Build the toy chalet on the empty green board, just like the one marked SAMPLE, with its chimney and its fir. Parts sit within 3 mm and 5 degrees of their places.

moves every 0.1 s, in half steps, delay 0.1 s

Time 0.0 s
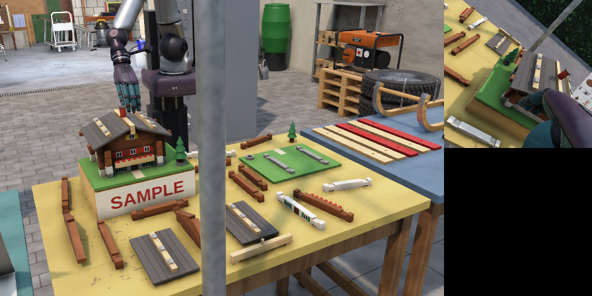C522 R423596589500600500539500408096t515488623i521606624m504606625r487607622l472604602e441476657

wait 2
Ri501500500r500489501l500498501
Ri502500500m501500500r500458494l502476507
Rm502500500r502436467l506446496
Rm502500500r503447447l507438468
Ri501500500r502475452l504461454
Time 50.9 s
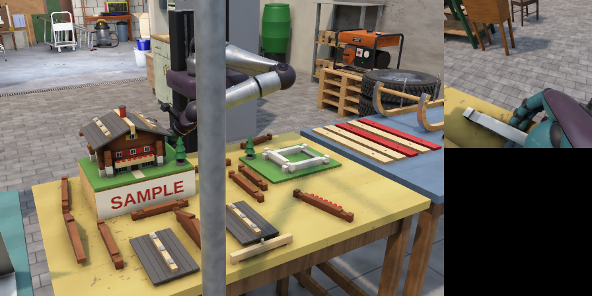C522 R436647586458577451442519579020t515528624i524562626m506565625r490540566l478540559e555581622

Rt500499500i500499500m500496500
Rt500499500m500496501
Rm500496500
Rm500495500
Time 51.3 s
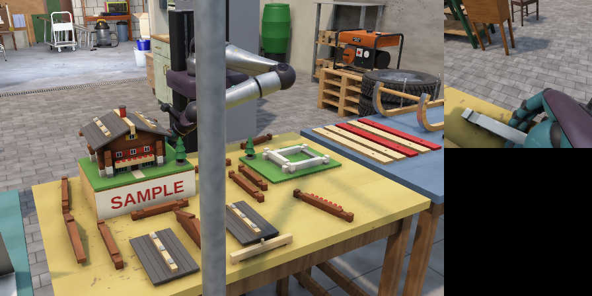C522 R437647586458577451442519579018t515527625i524560626m506560626r490540566l478540559e555581622

Rt500510498i499495499m500497498r500500499
Rt501519495i499491497m500494497r500500497l501500498
Rt502526492i498488496m500492495
R500500500t502523492m500491495r500500497l501501497
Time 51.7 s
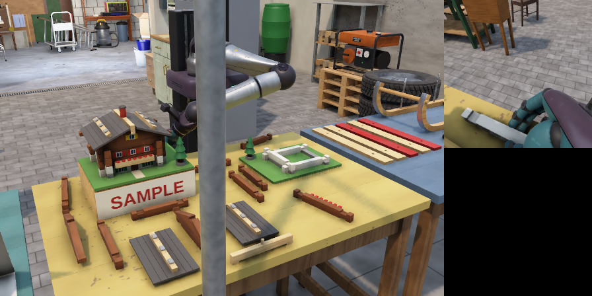C522 R437647586458577451442519579014t515530624i524559625m506559625r490540564l479540558e555581622

Rt502523492i498488496m499489495r500500497
Ri498487495l500500498
Rr500500497l500500498
hold
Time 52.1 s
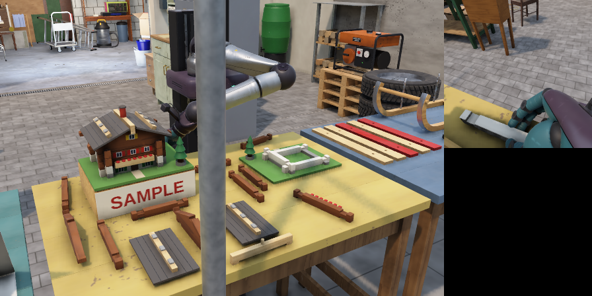C522 R437647586458577451442519579013t515531624i524559626m506559625r490540559l479541554e555581622

Rr500501497l500501498
hold
Rr500501498l500501498e500482490
R498500502e494452472
Re488422456
Rr500501499l500500498e482408450
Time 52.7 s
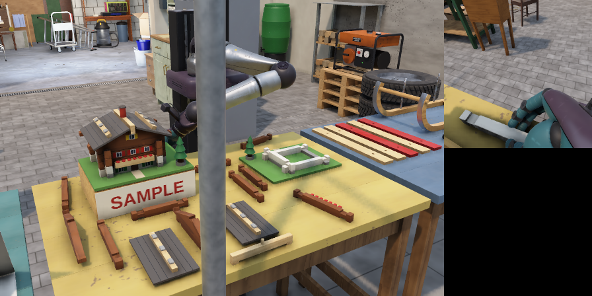C522 R437647586458577451442519579013t515531624i524559625m506559625r490541558l478541552e554574618

Re474410450
hold
Rr499501499
hold
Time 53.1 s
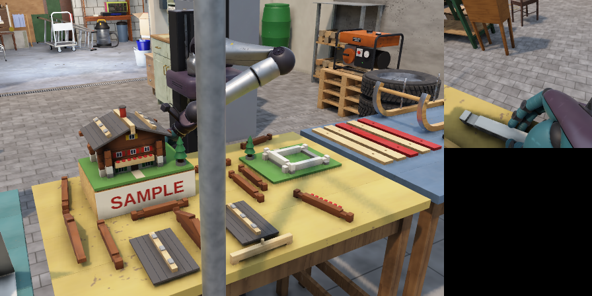C522 R437647586458577451442519579013t515531624i524559625m506559625r490542557l478541551e551563612

hold
R498492500
R498482500
R496468504e454378456
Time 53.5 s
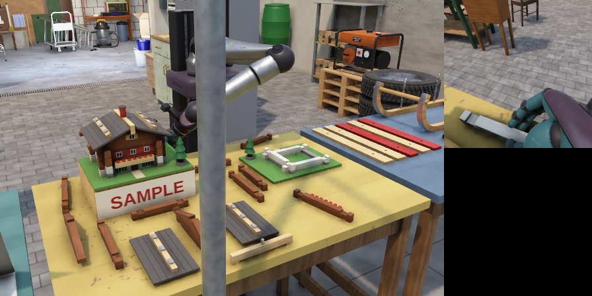C522 R437646586458577451442519579013t515531624i524559625m506559625r490542556l478541551e551562612

R494458510e452366458
R492450516i498491497m500487494r500501500e458376472
R492448524498498500500e480422500
R500446538500496500500e496434518
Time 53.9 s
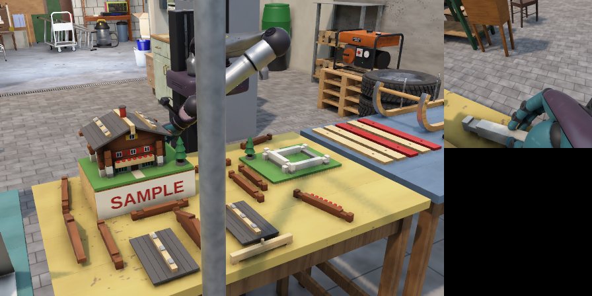C522 R436640588458577451442519579009t516533624i524556625m506559626r490543556l478541551e544543608

R512448548500492500500
R538452558500484500500
R564458564500478502500m499486493
R592466566500470502500
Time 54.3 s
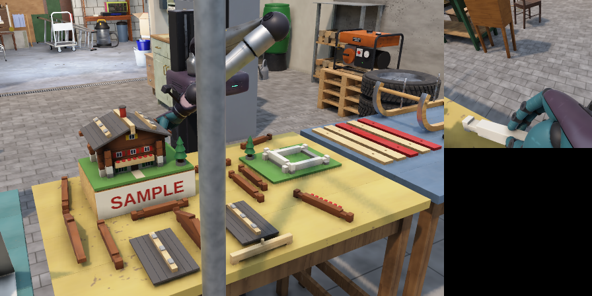C522 R440631595461577449438519576009t517533624i524555625m506559626r490543556l478541551e547531616

R608470563502466502500
R618474557502462502500t499516495i498492497m501488494
R620476551502462502500t498515495i499493497
R620476547500460502500t499517494i498492497e533496754
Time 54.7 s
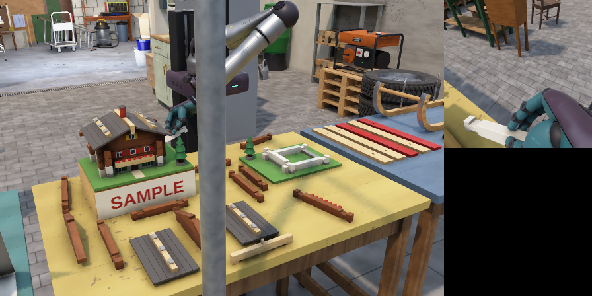C522 R459626605471577443424518562009t517533624i523555625m506559626r490543556l478541551e561528649

R620476541500460500500t499520493i498492497m499487493e499496760
R624476537502460500500e463498754
R626476531502460500500e437502740
R630476527502460502500e417502710
